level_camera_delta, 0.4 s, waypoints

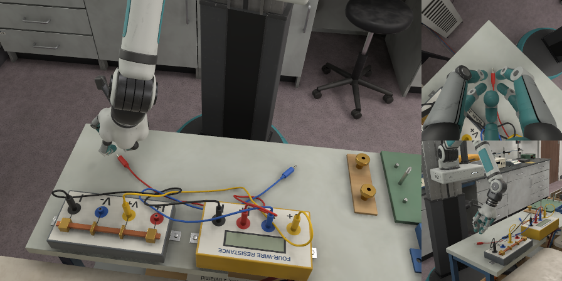R -207 653 576, -31 90 32, 89 39 -23, 28, tips 0 -26 146, 25 -8 147, 11 15 147, 12 -17 93, -18 -6 147. Base. Camera 739, 0 75 66, 100 -1 0

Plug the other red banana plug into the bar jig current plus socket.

R498570503509496500499t500500500i500500500m500500500r500500500l500500500 B500500500
